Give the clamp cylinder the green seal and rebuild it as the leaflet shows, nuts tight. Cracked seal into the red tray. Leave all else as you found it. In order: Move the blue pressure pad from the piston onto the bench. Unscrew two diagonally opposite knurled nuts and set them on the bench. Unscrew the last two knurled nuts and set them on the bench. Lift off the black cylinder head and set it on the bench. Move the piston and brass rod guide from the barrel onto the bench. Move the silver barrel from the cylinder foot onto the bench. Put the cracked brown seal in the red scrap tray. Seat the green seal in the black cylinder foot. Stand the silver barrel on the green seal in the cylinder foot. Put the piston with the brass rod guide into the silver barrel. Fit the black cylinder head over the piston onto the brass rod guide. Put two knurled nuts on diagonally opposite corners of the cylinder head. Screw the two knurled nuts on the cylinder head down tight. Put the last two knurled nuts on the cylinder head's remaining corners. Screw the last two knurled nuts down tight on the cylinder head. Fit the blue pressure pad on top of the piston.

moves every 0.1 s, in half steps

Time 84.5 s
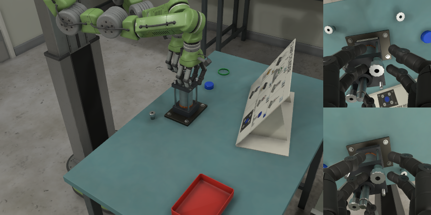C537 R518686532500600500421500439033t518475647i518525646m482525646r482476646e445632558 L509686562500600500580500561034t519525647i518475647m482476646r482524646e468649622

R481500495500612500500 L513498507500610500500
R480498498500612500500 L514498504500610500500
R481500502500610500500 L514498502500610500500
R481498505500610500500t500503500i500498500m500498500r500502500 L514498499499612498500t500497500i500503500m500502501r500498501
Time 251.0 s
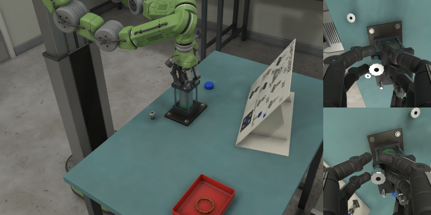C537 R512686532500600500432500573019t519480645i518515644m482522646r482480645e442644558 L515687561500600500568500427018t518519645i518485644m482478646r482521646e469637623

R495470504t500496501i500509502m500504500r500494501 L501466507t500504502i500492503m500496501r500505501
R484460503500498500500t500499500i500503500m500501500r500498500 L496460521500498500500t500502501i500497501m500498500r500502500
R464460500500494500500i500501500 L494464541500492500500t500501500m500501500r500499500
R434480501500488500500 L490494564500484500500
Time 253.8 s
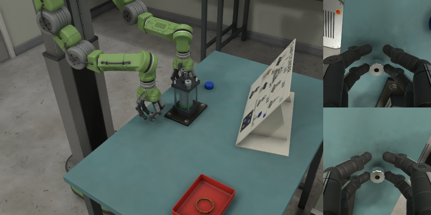C537 R476725534500600500407500537015t519485646i518516646m482519647r482481647e407669568 L513725588500600500593500462015t518516646i518484647m482480648r482519647e458657643

Rt500507496i500488494m500485493r500515494 Lt500493496i500512494m500517493r500484493
Rt500511496i500484494m500481493r500519493 Lt500490495i500515493m500520491r500480491
Ri500489496 L498500501i500510496r500480492
Rt500503499i500495498m500482493 Lt500498499i500504498m500519492
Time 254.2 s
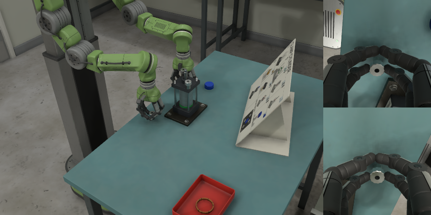C537 R475725534500600500407500537000t519492643i518505641m482518646r482482646e406669568 L512725589500600500593500462000t518509642i518496641m482482646r482518646e458658643

hold
R498500501
hold
R498494501 L498494501
R498486501 L498486501
R500474500 L499470498
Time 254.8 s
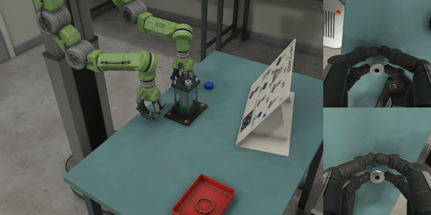C537 R475724534500600500407500537000t519492643i518504641m482518646r482482646e406669568 L512724589500600500593500462000t518509642i518496641m482482646r482518646e458657643

R501462502 L501452494
R505442503 L506432485
R513422507 L510412474
R522408508 L512400464
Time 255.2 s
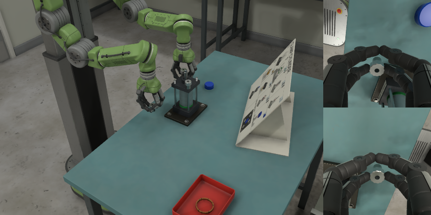C537 R477713534500600499407500537000t519492643i518504641m482518646r482482646e409666567 L514711585500600500593499462000t518509642i518496641m482482646r482518646e459653641

R525402508 L514396460
R527400509 L516394456
R530398509 L518396452
R538402513 L522408441
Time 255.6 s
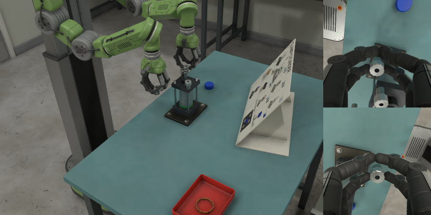C537 R483692536500600499407500537000t519492643i518504641m482518646r482482646e416656565 L517689576500600500593500462000t518509642i518496641m482482646r482518646e466642632

R551412518 L528426426
R563436521 L532450415
R569466522 L532476412
R558496518 L526500427
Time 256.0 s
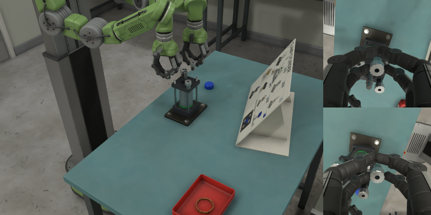C537 R496678540499600499407500537000t519492643i518504641m482518646r482482646e428643564 L524678559499600501593501462000t518510642i518496641m482482646r482518646e476631617

R532516511 L514520460
R508520507 L503524488
L496512501
hold
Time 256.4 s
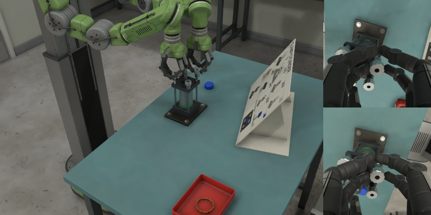C537 R501682541499600500407499537000t519492643i518504641m482518646r482482646e431645564 L526682553500600500593501462000t518510642i518496641m482482646r482518646e478631613

hold
hold
hold
hold
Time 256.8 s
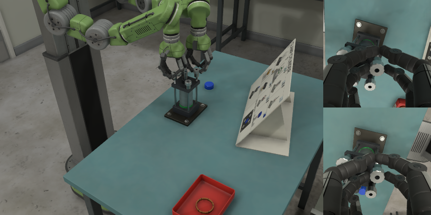C537 R500681541500600500407500537000t519492643i518504641m482518646r482482646e431646564 L526682553500600500593500462000t518509642i518496641m482482646r482518646e478632613

R500500500 L500500500
hold
hold
L497498503
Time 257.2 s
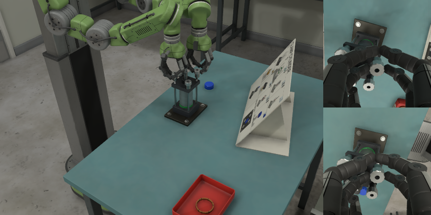C537 R501682541500600500407500537000t519492643i518504641m482518646r482482646e432646564 L526682553500600500593500462000t518509642i518496641m482482646r482518646e479632613

hold
hold
hold
hold
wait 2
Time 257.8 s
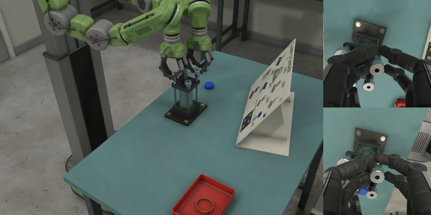C537 R501682541500600500407500537000t519492643i518504641m482518646r482482646e432646564 L526682553500600500593500462000t518509642i518496641m482482646r482518646e479632613

Le503506497
hold
hold
hold
hold
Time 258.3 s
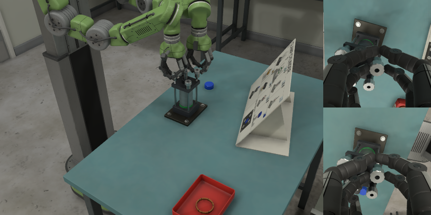C537 R501682541500600500407500537000t519492643i518504641m482518646r482482646e432646564 L526682553500600500593500462000t518509642i518496641m482482646r482518646e479633613

hold
R497500503 L495500504
R497502503 L495504504
R497506503e497498500 L497508503
R497510503e497496500 L498510501e511562488
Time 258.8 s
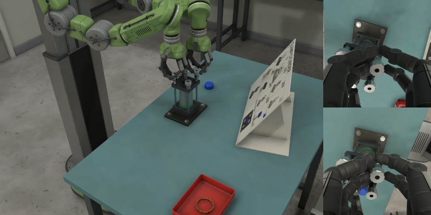C537 R501682541500600500407500537000t519492643i518504641m482518646r482482646e431646564 L526683553500600500593500462000t518509642i518496641m482482646r482518646e478633613

R497510503 L498510501
R497512500 L497512503
R498504501500508500500e497496500 L500504500500506500500
R491506505500548500500r500518493e491494502 L503506497500546500500
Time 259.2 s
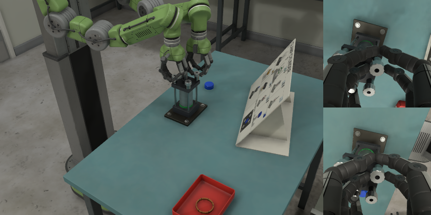C537 R500685541499600500408499539000t519492643i518504641m482519646r482482646e430646564 L526685553500600500592500461000t518510642i518496641m482482646r482518646e479641612

R486502508499590498500e485494504 L509502492500590500500r500481493e511482491
R486502511499608498500e488502504 L511502488500610500500
R488502514500610500500 L510502487500610500500
R491502515503612500500 L506502485500610500500
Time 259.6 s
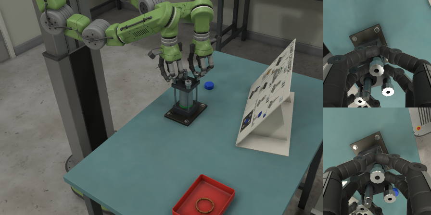C537 R498685543500600499457501590000t519492643i518504641m482519646r482482646e428646565 L529685551499600500543500410000t518510642i518496641m482481646r482518646e481637610

R495500517502612499500 L502500486499610498500
R498500517500610500500 L499500486499610498500
R501500517501610502500 L496502485499610498500
R505500516501610502500 L492500486500610500500
